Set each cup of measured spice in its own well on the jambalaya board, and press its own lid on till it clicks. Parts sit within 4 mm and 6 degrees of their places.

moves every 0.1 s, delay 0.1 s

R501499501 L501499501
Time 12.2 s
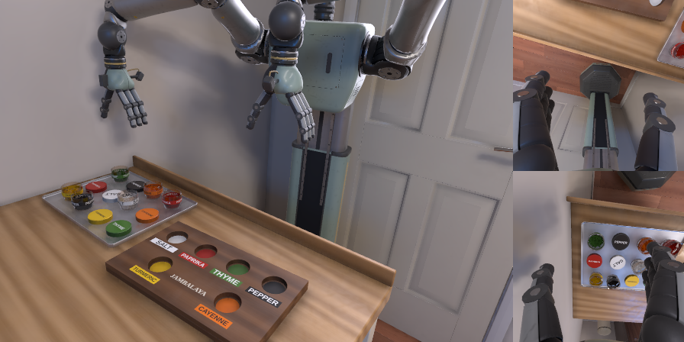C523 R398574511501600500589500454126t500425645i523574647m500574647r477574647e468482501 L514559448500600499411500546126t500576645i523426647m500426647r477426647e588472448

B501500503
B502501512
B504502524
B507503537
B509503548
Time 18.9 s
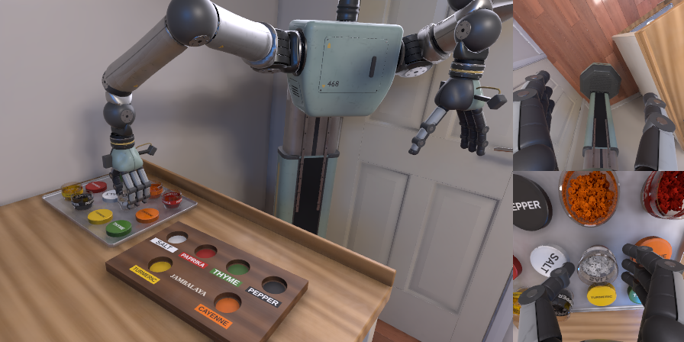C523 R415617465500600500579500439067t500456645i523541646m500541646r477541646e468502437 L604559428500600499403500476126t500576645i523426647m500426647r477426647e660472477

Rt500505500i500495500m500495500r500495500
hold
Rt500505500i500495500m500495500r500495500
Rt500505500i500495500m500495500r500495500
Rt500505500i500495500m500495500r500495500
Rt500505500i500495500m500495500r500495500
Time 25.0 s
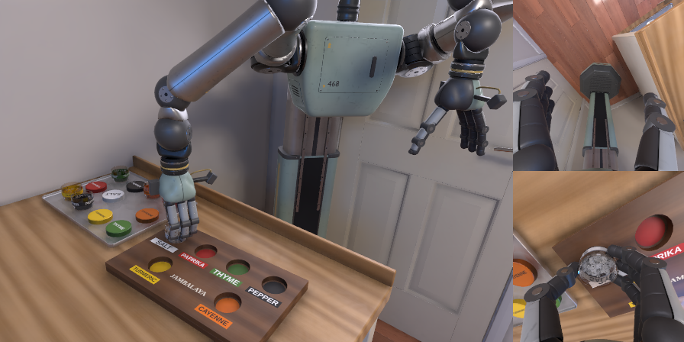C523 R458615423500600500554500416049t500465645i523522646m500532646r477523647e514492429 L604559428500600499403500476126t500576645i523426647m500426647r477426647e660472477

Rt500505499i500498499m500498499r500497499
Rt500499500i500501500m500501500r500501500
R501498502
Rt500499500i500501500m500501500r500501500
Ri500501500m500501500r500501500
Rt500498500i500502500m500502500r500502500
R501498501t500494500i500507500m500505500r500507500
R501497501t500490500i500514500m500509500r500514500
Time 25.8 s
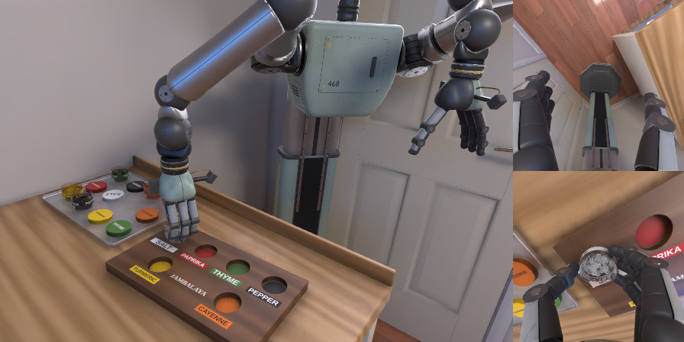C523 R459614423500600500554500416053t500463645i523524646m500534646r477525647e514492429 L604559428500600499403500476126t500576645i523426647m500426647r477426647e660472477

R501496501t500490500i500517500m500510500r500516500
R500492501t500494500m500506500r500512500
R500487501t500498500m500502500
R501482501t500501500m500499500r500502500
R500479503t500502500
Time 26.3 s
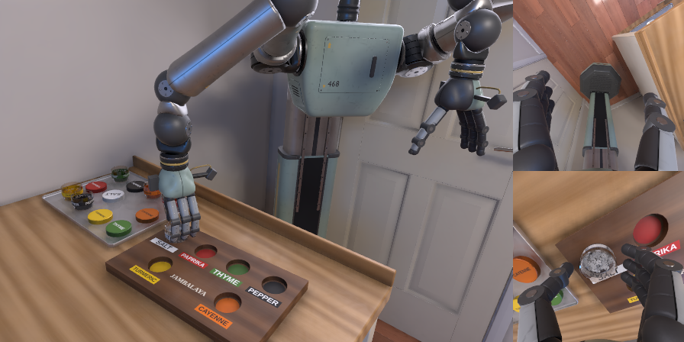C523 R458610423500600500554500416071t500455645i523541647m500543646r477541647e515488430 L604559428500600499403500476126t500576645i523426647m500426647r477426647e660472477

R495477509500496500500
R488478517500492500500
R479485529500490500500
R471492539500489500500
R467497543500489500500
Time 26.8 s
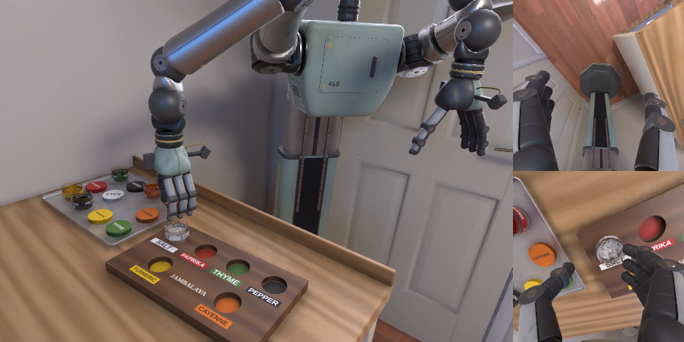C523 R450601435500600500565500424068t500456645i523541646m500542646r477542647e510484432 L604559428500600499403500476126t500576645i523426647m500426647r477426647e660472477

R467500543500489500500
R467501544500490500500
R468501543500490500500
R468501543500489500500
R468501543500489501500
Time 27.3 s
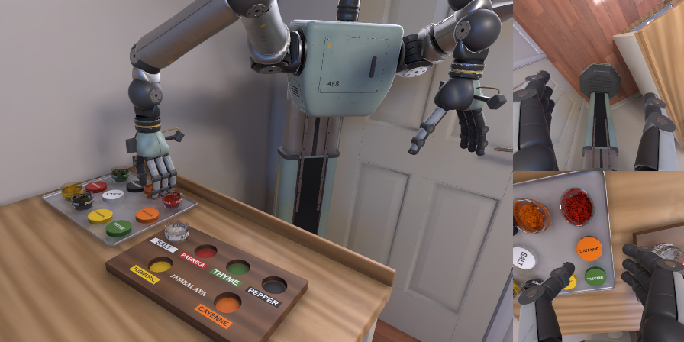C523 R434601455501600499578499437068t500456645i523541646m500542646r477542647e488489433 L604559428500600499403500476126t500576645i523426647m500426647r477426647e660472477

R468501543500490501500
R468501543501490500500
R468501544501489500500
R468500543500489501500
R468500543500490501500
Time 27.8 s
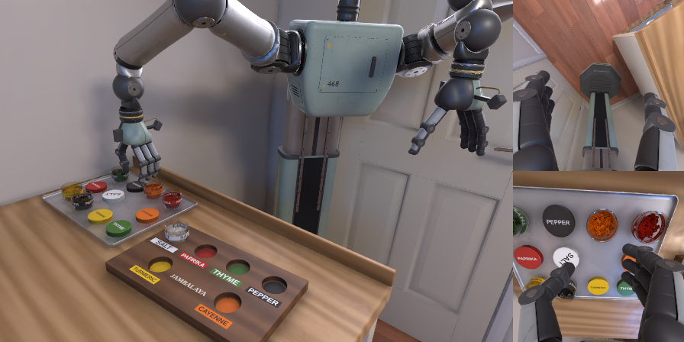C523 R416602478500600500589500454068t500456645i523541646m500542646r477542647e464495441 L604559428500600499403500476126t500576645i523426647m500426647r477426647e660472477

R468501543500490500500
R469501543500490500500
R470501542500490500500
R474500535500490500500
R479500529500489501500
